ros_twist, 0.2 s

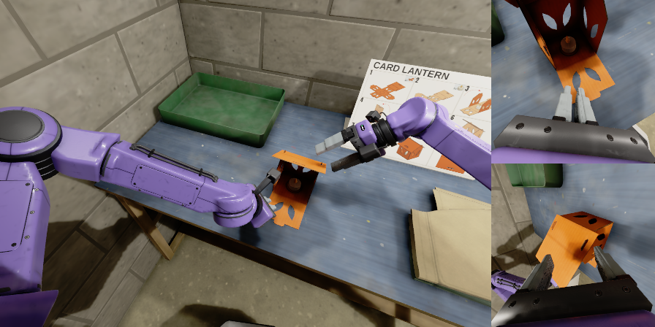R 557 -163 150, -2 74 -67, 4 -67 -74, 77. L 454 -15 46, 49 -37 -79, -76 -62 -18, 12. Base. Camera 128 9 593, 65 8 -75, 12 -99 0

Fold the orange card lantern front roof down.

right_twist: {linear: {x: 0.006, y: 0.016, z: 0.051}, angular: {x: -0.15, y: -0.45, z: 0.51}}
right_gripper: {position: 0.073}
left_twist: {linear: {x: -0.057, y: 0.000, z: 0.008}, angular: {x: 0.38, y: 0.18, z: -0.57}}
left_gripper: {position: 0.008}
cmd_vel: {linear: {x: 0.000, y: 0.000}, angular: {z: 0.00}}
